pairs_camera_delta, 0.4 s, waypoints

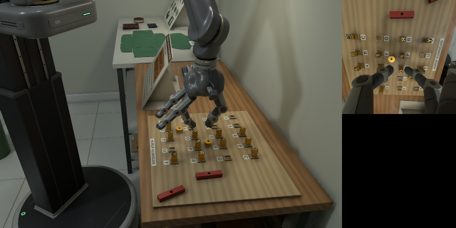R 91 22 832, -1 85 53, -100 4 -9, 27, tips 0 -26 176, 30 125 157, 0 24 178, -30 125 157. Base. Camera 1372, 0 -85 -53

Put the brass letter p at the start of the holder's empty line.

position x=-8 y=+31 z=-10 rotation rx=-0.1 ry=+0.1 rz=+0.0 grip=+1 thumb thumb_x=+0 thumb_y=+0 thumb_z=+0 index index_x=+0 index_y=+0 index_z=+0 middle middle_x=+0 middle_y=+0 middle_z=+0 ring ring_x=+0 ring_y=+0 ring_z=+0 | base forward=+0 left=+0 turn_left=+0.0
